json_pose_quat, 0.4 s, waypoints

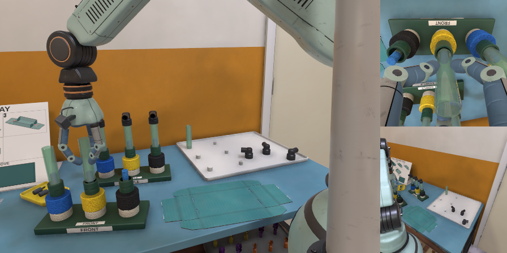R 431 386 180, 2 3 -100, 86 50 3, 19, tips 0 -14 146, 16 10 146, -16 10 146. Base. Camera -154 449 406, 82 -50 -28, -53 -85 -3
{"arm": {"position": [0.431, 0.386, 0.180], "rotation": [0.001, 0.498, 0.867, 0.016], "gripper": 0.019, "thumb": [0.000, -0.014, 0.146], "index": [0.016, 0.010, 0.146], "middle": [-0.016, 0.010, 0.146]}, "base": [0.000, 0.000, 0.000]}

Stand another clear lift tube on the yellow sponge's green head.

{"arm": {"position": [0.430, 0.386, 0.173], "gripper": 0.004, "thumb": [0.000, 0.009, 0.133], "index": [-0.017, -0.007, 0.121], "middle": [0.015, -0.007, 0.123]}}
